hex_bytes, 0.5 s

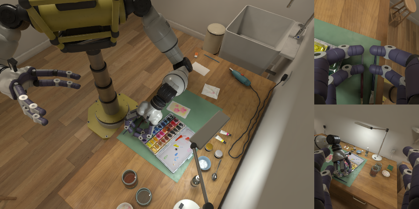R -389 638 468, 94 20 -28, -24 -21 -95, 202, tips 29 -117 235, 29 116 235, -29 116 235, -29 -116 235. L -119 1046 512, -57 75 -33, -80 -42 43, 12, tips 29 19 211, 29 -19 211, -29 -18 211, -29 19 210. Camera 1085, 2 82 57, 100 -3 0

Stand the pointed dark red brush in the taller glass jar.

8008008008008008000008008008008008008008008008008008008008237C77F3800800800F078008008008008008008007F47F9800800800
